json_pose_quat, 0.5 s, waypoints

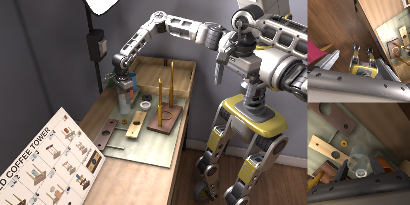R 438 -412 918, 0 0 -100, 16 -99 0, 57. L 313 138 1247, 0 0 -100, 0 -100 0, 110. Base. Camera 816 555 1664, -40 -69 -60, -87 50 -1
{"right": {"position": [0.438, -0.412, 0.918], "rotation": [0.001, -0.997, -0.082, 0.001], "gripper": 0.057}, "left": {"position": [0.313, 0.138, 1.247], "rotation": [0.000, 1.000, 0.000, 0.000], "gripper": 0.110}, "base": [0.000, 0.000, 0.000]}

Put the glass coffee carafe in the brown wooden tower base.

{"right": {"position": [0.334, -0.325, 0.936], "rotation": [-0.003, -0.969, 0.247, 0.003], "gripper": 0.052}}
